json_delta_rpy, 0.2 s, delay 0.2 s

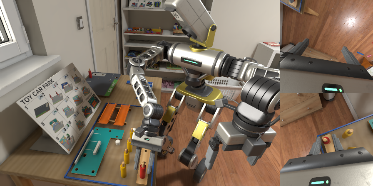R 613 117 72, 56 26 -79, 43 -90 0, 38. L 531 347 241, 0 0 -100, -75 66 0, 110. Base. Camera 901 355 613, -64 -57 -51, -67 74 2

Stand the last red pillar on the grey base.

{"right": {"position": {"x": 0.1, "y": -0.2, "z": -0.5}}}
